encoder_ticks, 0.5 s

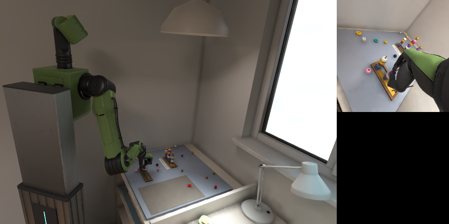R joints -28 23 110 -49 35, 327 -295 838, -1 0 -100, 95 -32 -1, 4, tips 18 32 107, 18 59 108, 7 44 67, -10 41 59. Torso joints 854. Base. Camera -731 -674 1624, 92 22 -33, 25 -97 7
1732,2310,3297,1491,2451,4,18,32,107,18,59,108,7,44,67,-10,41,59,854,0,0,2048

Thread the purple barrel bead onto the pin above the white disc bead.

1721,2334,3356,1438,2482,16,17,24,107,17,70,108,7,44,69,-10,40,62,854,0,0,2048
